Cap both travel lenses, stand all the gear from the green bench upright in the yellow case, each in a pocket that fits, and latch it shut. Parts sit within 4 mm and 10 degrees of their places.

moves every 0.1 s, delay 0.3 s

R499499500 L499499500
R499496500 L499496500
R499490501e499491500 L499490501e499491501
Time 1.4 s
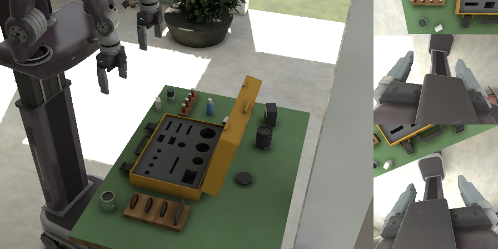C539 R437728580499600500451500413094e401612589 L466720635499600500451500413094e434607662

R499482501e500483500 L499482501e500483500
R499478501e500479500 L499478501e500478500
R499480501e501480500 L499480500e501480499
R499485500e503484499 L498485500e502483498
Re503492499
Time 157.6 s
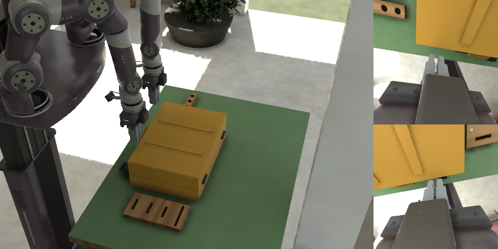C539 R454758544500600500464500407008e439633537 L471758595500600500467500406008e463632596

R474547494501497500500 L525512488
R482540490501495500500 L516512494499498499500
R490532491 L507512497
R496523494500498499500 L502512499
R499512497 L499510500
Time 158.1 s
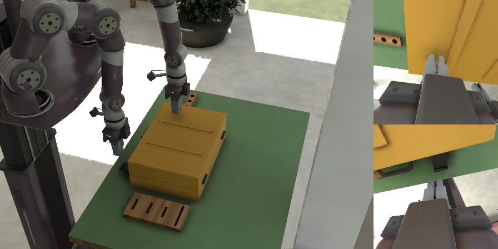C539 R438780548499600500464499407008e439653548 L490761584499600501467500406008e470638590

L499509500
L499510500
hold
hold
hold
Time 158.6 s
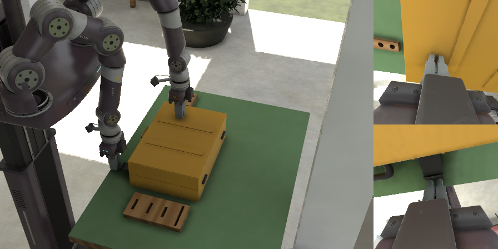C539 R435791545500600500468500405008e441664548 L492765583500600500468500405008e472642589

hold
R503500500
hold
R502500499
hold
hold
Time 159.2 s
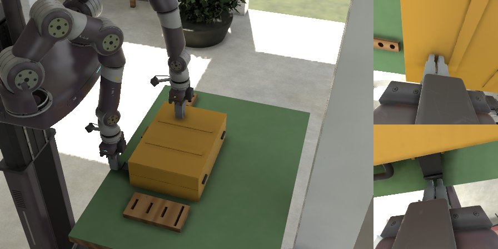C539 R436791545500600500468500405008e441664548 L492765583500600500468500405008e472642589

R504500498
R507501497
R507500497
R504498498
R504494499
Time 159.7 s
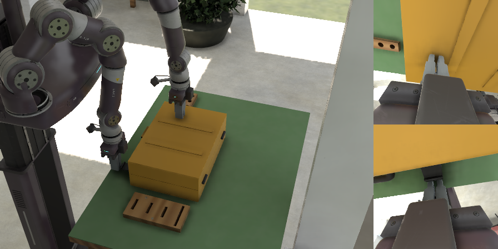C539 R437791544500600500468500405008e442664547 L492765583500600500468500405008e472642589

R504489499
R505486499
R507485498
R510484497
R513484496
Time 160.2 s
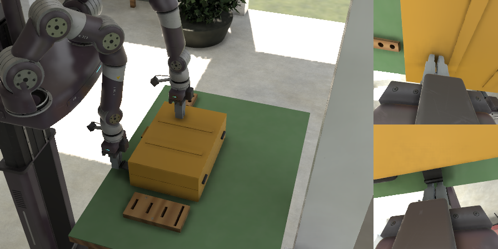C539 R437788544499600500468500405008e442662546 L492765583500600500468500405008e472642589

R515486495
R517490494
R519495494
R519498494
R517499495
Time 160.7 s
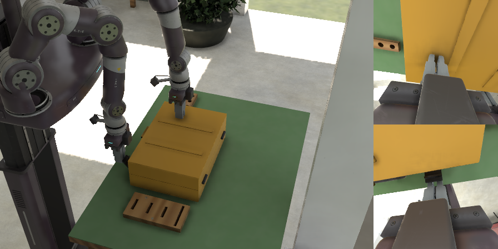C539 R442779542499600500468500405007e443653543 L492765583500600500468500405008e472642589

R515500496e511500496 Le502508499
R510500497
R509500498 L499509500
R503500500 L499506500
R495499500 L499502500
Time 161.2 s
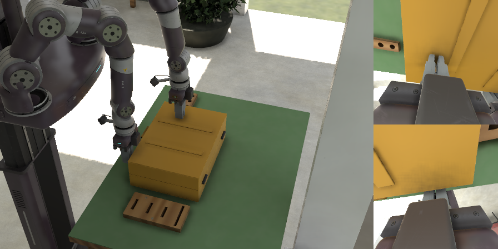C539 R448778540499600500468499405008e446652539 L492765583500600500468500405008e472642589

R484492488 L499497500
R477486476 L499493500
R482489481500500500500 L496493500
hold
L498499500
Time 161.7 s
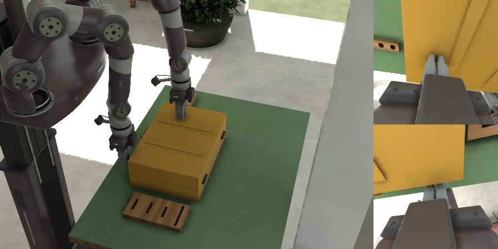C539 R444776537499600500467500405008e446650538 L493764583499600500468500405008e472641589

hold
hold
hold
R497500500
hold
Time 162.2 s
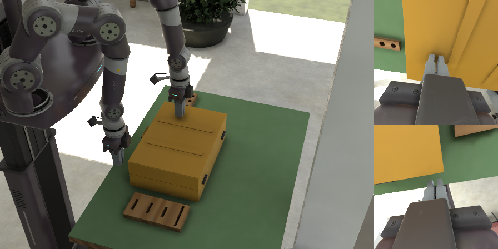C539 R441775534499600500467500405008e445648535 L492763583500600500468500405008e471640590

hold
hold
R499500500
hold
R499495495500500500540 L496494505500500500540
R501486487500500500540 L490485515500500500540
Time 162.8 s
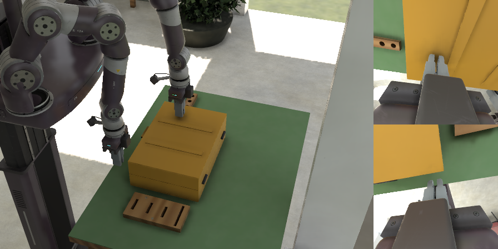C539 R441775534499600500467500405008e445648535 L492763583500600500468500405008e471640590

R502477478500500500540 L484476525500500500540
R502470471500500500523 L480470532500500500522
R503468468 L481471531
R503469468 L484476526501500500500
R503473472 L489484517
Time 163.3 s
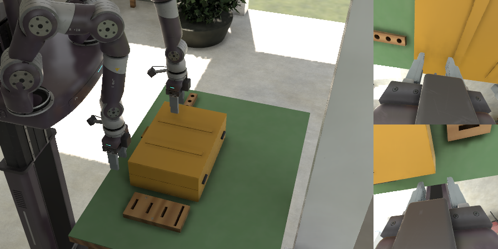C539 R442769528499600500468500405059e445642529 L489757590500600499468499405060e468633595

R502478478 L495493507
R502485486
R501493494
hold
L499499501
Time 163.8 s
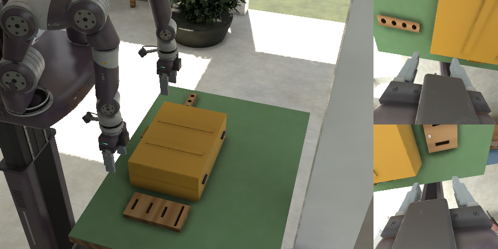C539 R443754513499600501468500405070e439627513 L482747601500600500468500405070e460623603

hold
hold
hold
hold
hold
